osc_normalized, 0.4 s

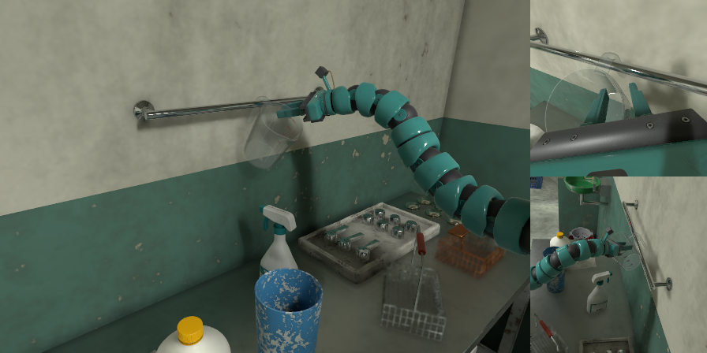R 932 -324 566, 94 25 -24, 30 -92 24, 36. Camera 322 465 728, 61 -71 -35, -76 -65 1

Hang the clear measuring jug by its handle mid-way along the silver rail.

[-0.099, -0.024, 0.025, 0.001, 0.005, 0.000, 0.20]
